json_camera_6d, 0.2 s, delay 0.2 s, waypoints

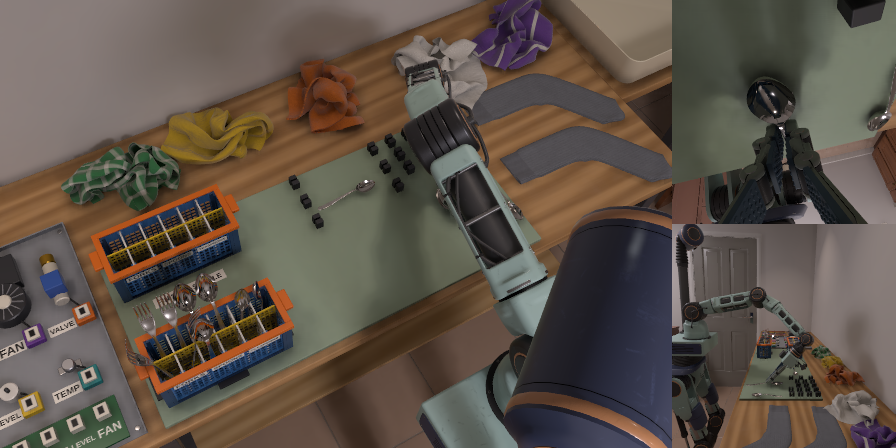R 255 -35 1486, 29 88 37, 87 -41 27, 5. Base. Camera 2134, 2 -51 -86
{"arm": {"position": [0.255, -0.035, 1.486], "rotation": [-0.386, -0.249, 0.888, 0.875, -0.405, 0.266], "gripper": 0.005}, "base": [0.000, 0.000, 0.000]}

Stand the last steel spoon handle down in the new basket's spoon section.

{"arm": {"position": [0.255, -0.041, 1.475], "rotation": [-0.381, -0.255, 0.889, 0.878, -0.400, 0.262], "gripper": 0.000}, "base": [0.000, 0.000, 0.000]}
